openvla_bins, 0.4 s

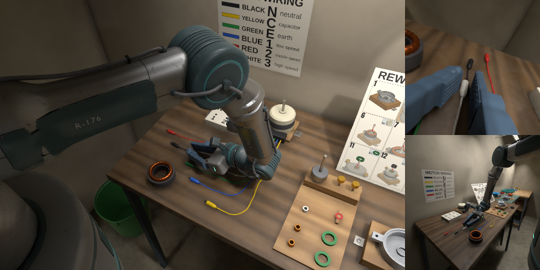R -25 39 938, -74 -12 67, 55 -67 49, 16. Camera 1557, -8 -69 -72

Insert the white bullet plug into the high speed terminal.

123 131 136 127 130 129 44
